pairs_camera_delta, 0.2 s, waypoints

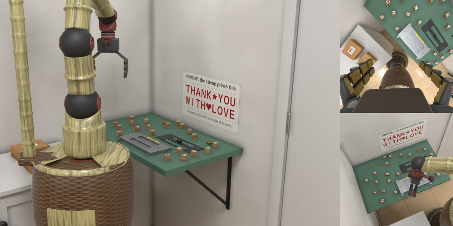R -275 -161 1959, -1 96 28, 100 3 -7, 132. Camera 723, 1 -96 -28

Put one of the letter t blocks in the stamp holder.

position x=+0 y=+0 z=+0 grip=-40
